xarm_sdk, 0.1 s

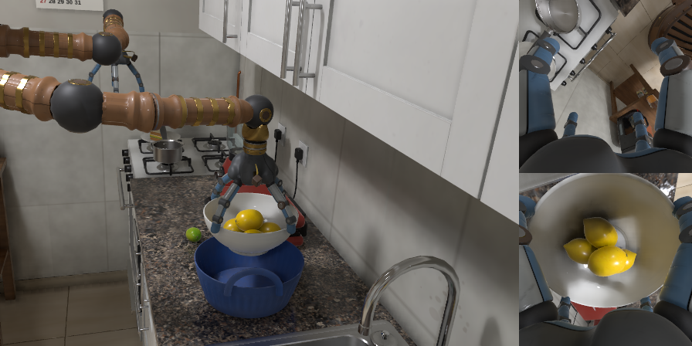R 879 -401 240, 0 -1 -100, -54 84 -1, 195, tips 0 -132 162, 131 0 166, 0 133 165, -131 -1 165. L 578 666 344, 0 0 -100, 0 -100 0, 195, tips 0 110 179, 110 0 179, 0 -110 179, -110 0 179. Camera 512 -1567 831, 29 89 -36, 96 -29 7
right.set_servo_cartesian([878.9, -400.5, 240.0, -179.6, 0.0, -147.2])
right.set_gripper_position(850)
right.move_thumb(0.0, -132.0, 162.4)
right.move_index(130.7, -0.2, 165.6)
right.move_middle(-0.2, 132.5, 164.8)
right.move_ring(-131.5, -0.5, 165.1)
left.set_servo_cartesian([578.2, 665.8, 343.9, -179.9, 0.2, 0.0])
left.set_gripper_position(850)
left.move_thumb(0.0, 109.7, 178.9)
left.move_index(109.7, 0.0, 178.9)
left.move_middle(0.0, -109.8, 178.8)
left.move_ring(-109.8, 0.0, 178.8)

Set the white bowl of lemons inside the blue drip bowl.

right.set_servo_cartesian([881.2, -398.1, 214.7, -179.8, 0.6, -147.2])
right.move_thumb(-1.0, -101.0, 174.4)
right.move_index(85.7, -0.2, 180.6)
right.move_middle(-0.8, 81.8, 181.6)
right.move_ring(-82.1, 0.3, 181.5)
left.set_servo_cartesian([577.7, 666.0, 343.9, -180.0, 0.1, 0.0])
